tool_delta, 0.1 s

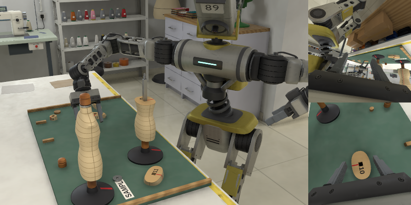R -247 569 1211, 26 79 -56, -91 0 -42, 75. L 378 454 996, -62 67 42, -56 0 -83, 65. Base. Camera 613, 0 38 93, 100 0 0

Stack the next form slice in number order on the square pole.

R492501512500500499500 L500500500 B500500500
